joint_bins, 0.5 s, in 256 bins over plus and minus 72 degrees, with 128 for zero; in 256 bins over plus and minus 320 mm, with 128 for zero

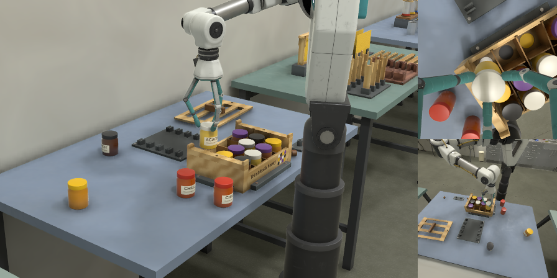R joints 53 80 -73 124 -106 79 43, 319 -317 160, -2 -1 -100, -100 -3 2, 46, tips 0 -27 199, 25 16 199, -28 16 200. Torso joints 481. Base. Camera 131 1383 800, 10 -92 -37, -99 -12 3

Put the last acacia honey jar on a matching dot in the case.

125 122 116 119 118 116 129 46 128 128 128 128 128 128 128 128 128 128 128 128 128
